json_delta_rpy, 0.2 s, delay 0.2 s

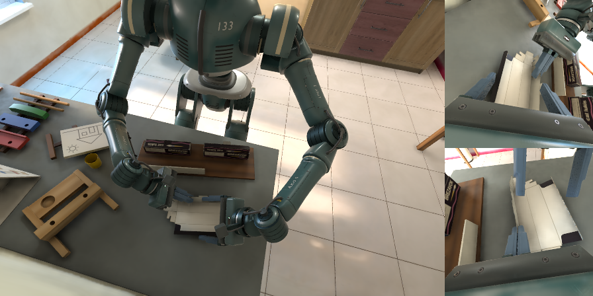R 478 54 25, -14 70 -70, 98 22 2, 0. L 532 126 57, -7 -76 -65, -92 -20 33, 94. Base. Camera 716 186 680, -57 -10 -82, -24 97 6

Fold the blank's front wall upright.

{"right": {"position": {"x": 0.8, "y": -0.3, "z": 2.5}, "grip": 0.03}, "left": {"position": {"x": 0.2, "y": 0.3, "z": -1.2}, "rotation": {"roll": 0.0, "pitch": -0.6, "yaw": 0.0}}}
